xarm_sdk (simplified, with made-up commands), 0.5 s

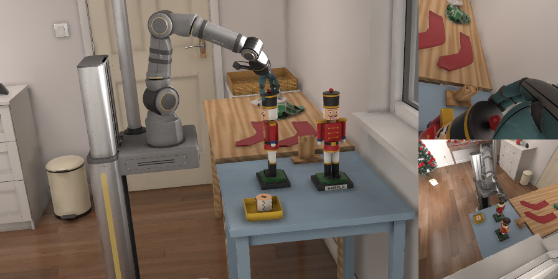R 444 4 337, -1 0 -100, 69 72 -1, 49, tips 13 9 105, 18 71 105, 3 71 105. Base. Camera 138 -1853 822, 4 95 -32, 99 -7 -8
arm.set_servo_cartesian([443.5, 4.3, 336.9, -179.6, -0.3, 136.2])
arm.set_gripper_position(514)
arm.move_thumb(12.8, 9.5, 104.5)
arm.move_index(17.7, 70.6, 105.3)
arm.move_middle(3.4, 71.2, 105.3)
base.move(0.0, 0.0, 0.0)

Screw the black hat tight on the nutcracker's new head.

arm.set_servo_cartesian([445.6, 3.2, 335.9, -180.2, 0.0, 82.2])
arm.set_gripper_position(357)
arm.move_thumb(14.7, 41.6, 96.4)
arm.move_index(16.8, 47.0, 101.3)
arm.move_middle(3.7, 58.7, 103.3)
base.move(0.1, 0.0, 0.0)
